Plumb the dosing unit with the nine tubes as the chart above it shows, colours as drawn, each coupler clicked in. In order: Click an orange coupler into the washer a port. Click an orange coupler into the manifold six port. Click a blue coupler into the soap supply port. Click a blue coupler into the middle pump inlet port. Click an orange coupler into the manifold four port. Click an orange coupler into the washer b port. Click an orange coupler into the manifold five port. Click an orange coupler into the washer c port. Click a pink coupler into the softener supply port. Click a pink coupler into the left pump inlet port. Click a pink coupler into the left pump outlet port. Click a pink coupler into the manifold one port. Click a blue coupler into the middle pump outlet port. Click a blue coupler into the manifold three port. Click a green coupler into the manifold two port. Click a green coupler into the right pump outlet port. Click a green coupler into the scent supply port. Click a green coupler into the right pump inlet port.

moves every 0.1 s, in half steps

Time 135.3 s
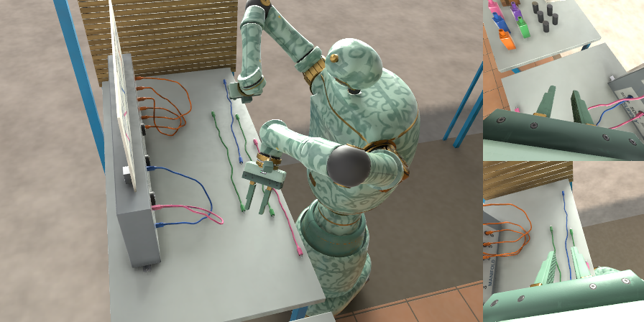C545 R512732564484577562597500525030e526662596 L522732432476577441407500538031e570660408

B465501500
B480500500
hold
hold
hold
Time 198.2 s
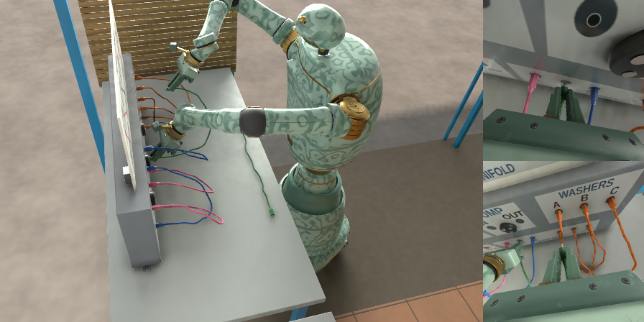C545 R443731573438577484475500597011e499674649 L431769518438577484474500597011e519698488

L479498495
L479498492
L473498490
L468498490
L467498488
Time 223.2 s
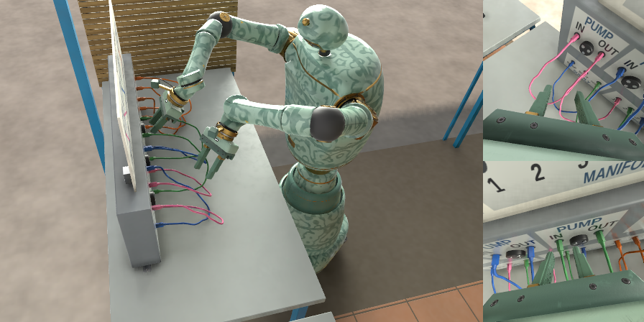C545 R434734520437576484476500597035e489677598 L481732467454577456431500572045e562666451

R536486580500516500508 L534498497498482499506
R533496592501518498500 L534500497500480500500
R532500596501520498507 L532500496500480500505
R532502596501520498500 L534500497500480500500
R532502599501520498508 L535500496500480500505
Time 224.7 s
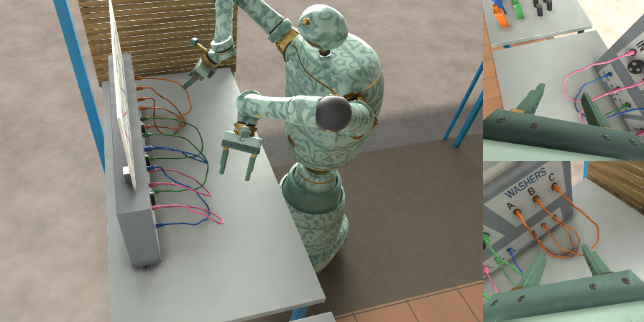C545 R458732586437576513522501598069e499664646 L505732464480577439405500531070e565661453

hold
hold
hold
hold
hold
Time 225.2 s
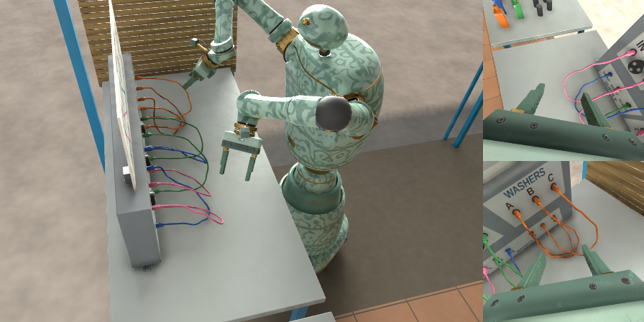C545 R458733586437576514522500597069e499664645 L505732464480577439405500531070e565661453

hold
hold
hold
hold
hold
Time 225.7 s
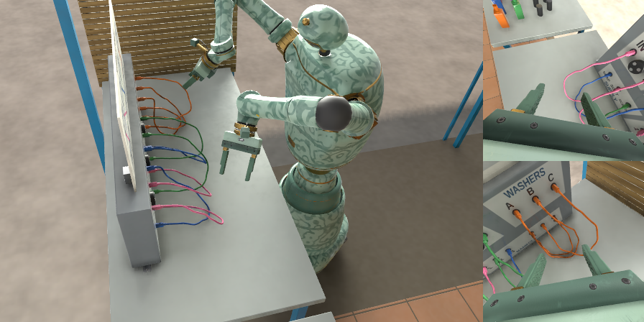C545 R458733586437576514522500597069e499664645 L505732464480577439405500531070e565661453

done
